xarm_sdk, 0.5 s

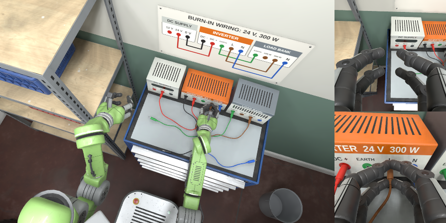R 697 -161 55, 91 -2 -42, 1 -100 6, 0, tips 18 -4 145, 18 5 146, -18 7 146, -18 -9 146. L 505 188 315, 77 0 -64, 0 -100 0, 18, tips 18 17 146, 18 -17 146, -18 -17 146, -18 17 146. Base. Camera 210 -77 1141, 35 10 -93, 30 -95 1
right.set_servo_cartesian([696.7, -161.2, 55.4, 172.1, -64.7, 7.8])
right.set_gripper_position(0)
right.move_thumb(18.4, -3.9, 145.1)
right.move_index(18.4, 5.1, 146.1)
right.move_middle(-18.4, 7.5, 146.4)
right.move_ring(-18.4, -8.5, 146.1)
left.set_servo_cartesian([505.4, 187.9, 314.8, -179.9, -50.4, -0.1])
left.set_gripper_position(120)
left.move_thumb(18.4, 17.0, 146.2)
left.move_index(18.4, -16.8, 146.4)
left.move_middle(-18.4, -17.1, 146.4)
left.move_ring(-18.4, 17.0, 146.1)
base.move(0.0, 0.0, 0.0)

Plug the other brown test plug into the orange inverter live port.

right.set_servo_cartesian([703.1, -160.2, 55.4, 169.1, -64.7, 10.4])
right.move_thumb(18.4, 22.6, 127.5)
right.move_index(18.4, -35.1, 114.9)
right.move_middle(-18.4, -35.1, 114.5)
right.move_ring(-18.4, 33.5, 116.0)
left.set_servo_cartesian([505.5, 188.3, 314.7, -179.9, -50.4, -0.1])
left.set_gripper_position(119)
left.move_thumb(18.4, 17.1, 146.2)
left.move_index(18.4, -17.4, 146.4)
left.move_middle(-18.4, -17.4, 146.5)
left.move_ring(-18.4, 17.3, 146.2)
base.move(-0.2, 0.0, 0.0)
